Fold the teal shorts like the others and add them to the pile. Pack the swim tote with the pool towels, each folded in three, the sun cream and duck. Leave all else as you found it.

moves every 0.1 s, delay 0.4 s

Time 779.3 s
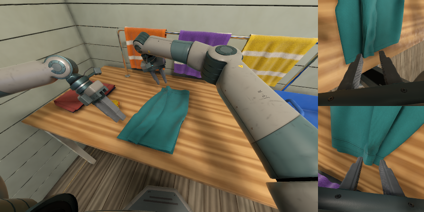C546 R506599400531593521406527518040e553541334 L459596323552583483579445474039e351549293 E505545

hold
hold
hold
L502499498
R502499498
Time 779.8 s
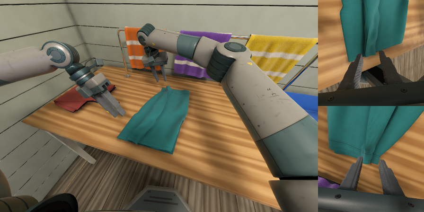C546 R505596400526595520404522519040e556540334 L459593325547587484583450474039e353546296 E505545

hold
hold
R501499499
hold
hold
R504499496499498501503 L503499502501503500504
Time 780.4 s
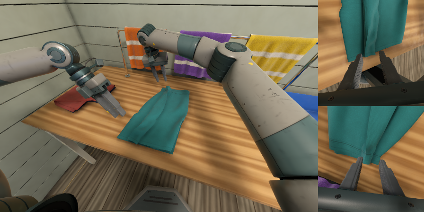C546 R506596399526595520404522519040e556540334 L459593324547587484583450474039e353546297 E505545

R509499492499495502506 L506500505503507501511
R515500487499492504500 L510502508505512502500
R520500484498490505503 L513503510507516503508
R521501481498488506500e545508499 L514504512508518503500
R520500479498488506504e545509497 L515504513509519503507
R519501478498487506500e544512496 L515505512509519504500
R518501478497488506504e539509495 L516505512509519504507
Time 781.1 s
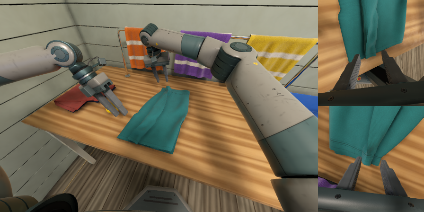C546 R509596397522595521403520513049e566540334 L461594326545588483580452464058e357546302 E505545

R518502477497488506500e538510494 L517506511509519504500
R517502477497488506503 L517507511508519503508
R515502476498487506500 L518507511508519503500
R514502476498487506504 L518506511508519503507
R513503476498487505500 L519506510509519503500
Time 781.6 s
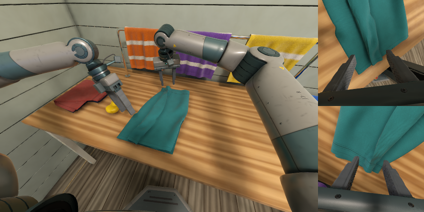C546 R516597389510597521401511494057e585543332 L467596332536592483568462438072e366544313 E505545

R512503476497488505504 L519507510509519503507
R511503476497488505500 L520507509509519503500
R509503476498487506504 L520507510509519503507e528497519
R508504475499486506500 L520507509508519503500
R508504474500486506505 L521507509508519504505
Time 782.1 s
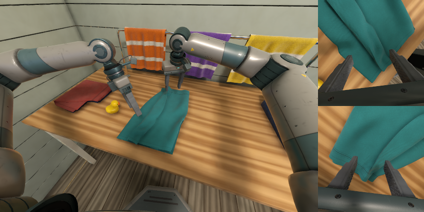C546 R522599379498598519403503475068e600548328 L475599337527595485549474417095e377544323 E505545

R507504473502484505500 L523507508507520504500
R505505471504482504505 L525507508506520504505
R504507467505480504500 L527507508505520504500
R502508465506480504505 L529507508505519504504
R502510464506480504500 L530508507505520504500
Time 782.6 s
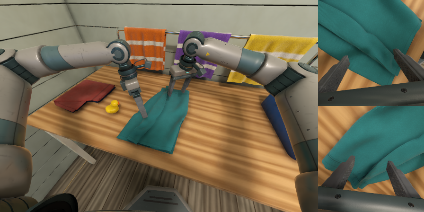C546 R526600369486598516410495456077e612552323 L483602342518598490524486404106e389542331 E505545

R501512464506481504506 L530508506505520504505
R500513466506481504500 L529509505504520504500e542500514
R499515468506480504505 L528510505505519504505e540500512
R499517473506480504500 L525513504505519504500e537501510
R498519478506481504500 L522515502505519504500
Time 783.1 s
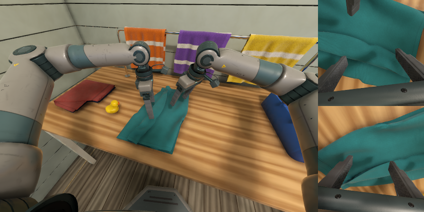C546 R527604355476595519427495432093e623559316 L495606345510599493495494400120e406543339 E505545

R498521485505484503500 L517519501504517503500
R497522491504487502500 L512521499503513503500
R496523497502492501500 L507524499
R495521499501496501503 L504524498501503501500
R497515500 L501517499
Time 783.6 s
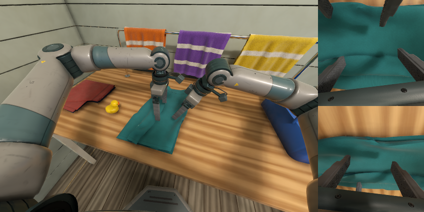C546 R527611343465592519449498414098e631567309 L506612348502600498466499406125e421543343 E505545

R498507499500500500500
hold
hold
hold
L500499499
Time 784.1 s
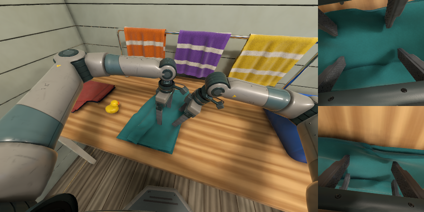C546 R526620342461591518458500409101e632573308 L509621347499600500458499409125e424548344 E505545

hold
hold
hold
L499499499
R497499500 L497499499
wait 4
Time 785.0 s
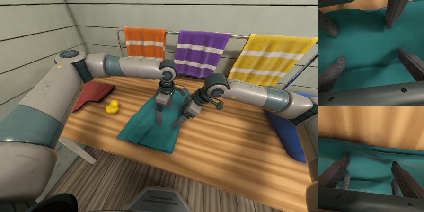C546 R526620342462591518458500409101e632573308 L509621347500600500458500409125e424548344 E505545

R499501499
R497505500
R495508501
R495509501500500500497
R496506500500500500496
R499501499
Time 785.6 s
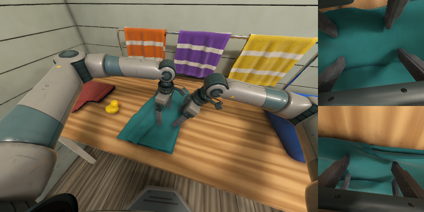C546 R525621343462591518458500409101e631573308 L508621347500600500458500409125e424548344 E505545

R500498499500500500503
R500498499
R499500500
R498501500
hold
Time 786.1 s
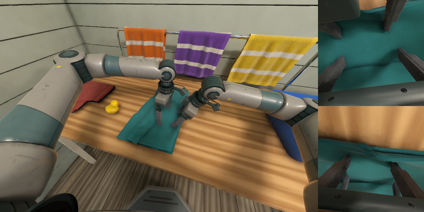C546 R524623343462591518458500409097e630575309 L508621347500600500458500409125e424548344 E505545

hold
hold
hold
hold
L499501500
R499500499 L499505500
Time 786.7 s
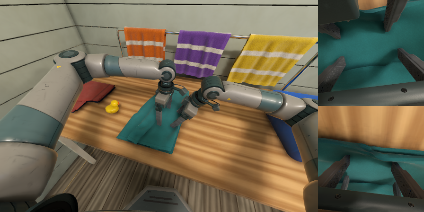C546 R524623343462591517458500409100e630575309 L508621347500600500458500409125e424548344 E505545

R499501499 L499508499
L499507499
R499501499 L500504499
hold
L498501500
R498501500 L493500502
L489500504
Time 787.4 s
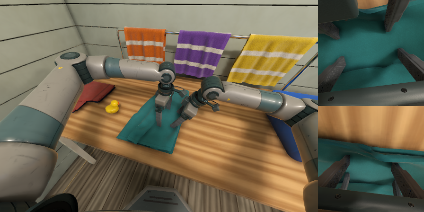C546 R524624343462591518458500409100e630575309 L508624347500600500458500409125e424550344 E505545

L486499505
R499500499 L485499506
L485500506
R499501499 L485500506
L485500506
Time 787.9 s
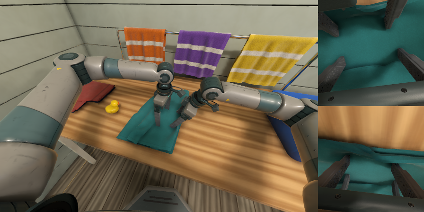C546 R523624343462591518458500409100e630576309 L505624349500600500458500409125e421551344 E505545

L485500506
L485500506
L485501506
R498502499 L485501506
L484501506
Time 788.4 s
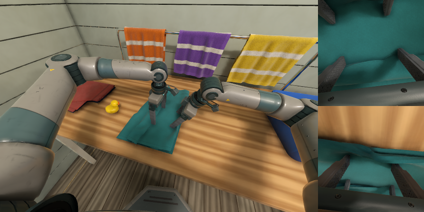C546 R523624343462591518458500409100e630576309 L499624352500600500458500409125e415551343 E505545

R499501499 L485500506
L485500506
R499501499 L485500507
L485500506
L485500506
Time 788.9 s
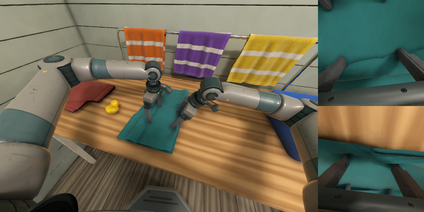C546 R523624343462591518458500409100e630576309 L493625355500600500458500409125e409552341 E505545

L485500506
R499502500 L485500507500500500503
L484500507
L484500506
R499501499 L485500506
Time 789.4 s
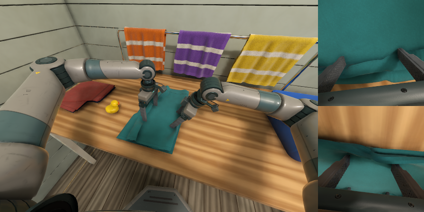C546 R523624343462591518458500409100e630576309 L487625357500600500458500409125e404552339 E505545

L485500506
R499502499 L485500507
L485500506
L484500507501500500500
R500501499 L484500506
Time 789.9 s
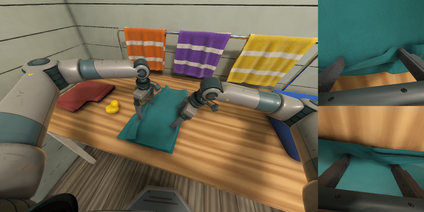C546 R523624344462591518458500409100e630576309 L481625360500600499458499409128e399553337 E505545

L485500506
R500502499 L486500506
L486500506
L486500506
L485500506
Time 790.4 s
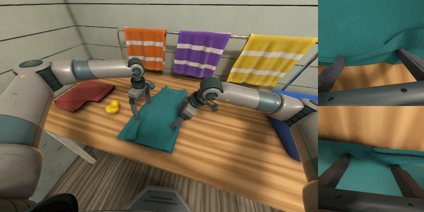C546 R523624344462591518458500409100e630576309 L474625363500600500458500409128e394553335 E505545

L485500506
L485500506
L486500506
L485500507
L485500507
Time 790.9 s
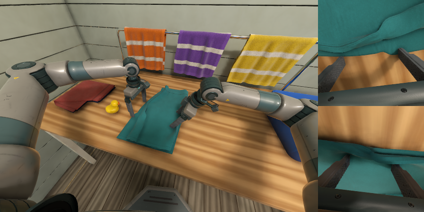C546 R523624344462591518458500409100e630576309 L468626366500600500458500409128e390554333 E505545

L485500506
L486501506
L487501505
hold
L496499501
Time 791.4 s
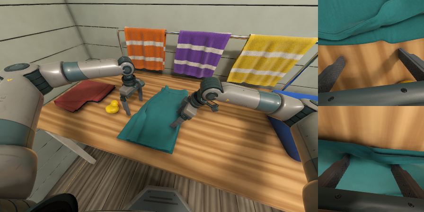C546 R523625344462591518458500409100e630576309 L462626369500600500458500409128e386554330 E505545

hold
hold
hold
L501488496
L502477493500500500492
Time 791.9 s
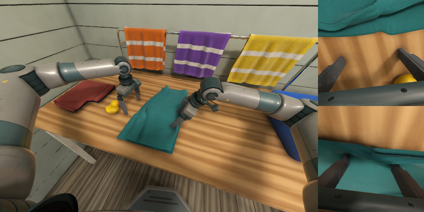C546 R523624344462591518458500409100e630576309 L458626371500600500458500409128e384555329 E505545

L506464487500499500500
L509460481500499500496
L515467473500498500500
L520479467499497500495
L526489461499497500500e511491506
L531493457499497500496e517491509
